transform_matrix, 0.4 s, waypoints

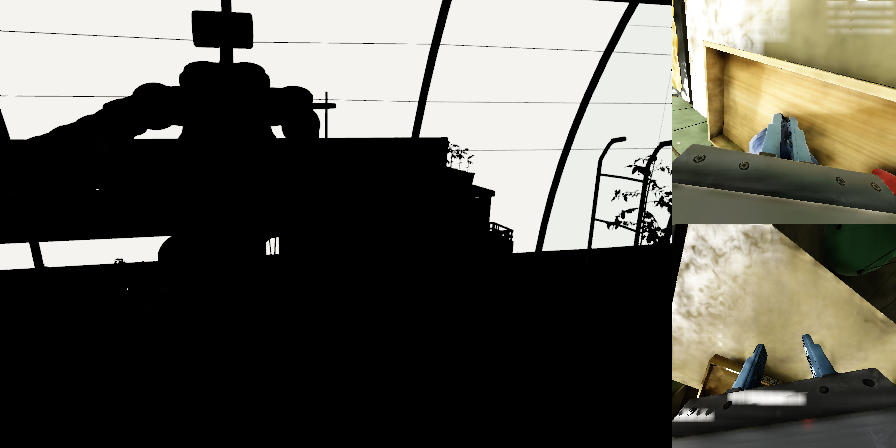R 649 -267 1003, 0 0 -100, -70 71 0, 50. L 954 -214 835, 3 -53 -85, -4 85 -53, 9. Base. Camera 1862 -8 1282, -95 22 -23, 22 98 1
right matrix: -0.711 -0.703 0.003 0.649 -0.703 0.711 0.004 -0.267 -0.005 0.001 -1.000 1.003; gripper: 0.050
left matrix: -0.999 -0.039 0.027 0.954 -0.048 0.845 -0.532 -0.214 -0.002 -0.533 -0.846 0.835; gripper: 0.009
base: 0.000 0.000 0.000

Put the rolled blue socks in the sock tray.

right matrix: -0.711 -0.703 0.002 0.649 -0.703 0.711 0.004 -0.267 -0.005 0.001 -1.000 1.003
left matrix: -0.999 -0.040 0.027 0.954 -0.048 0.845 -0.533 -0.214 -0.001 -0.534 -0.846 0.835; gripper: 0.017
base: 0.000 0.000 -0.001
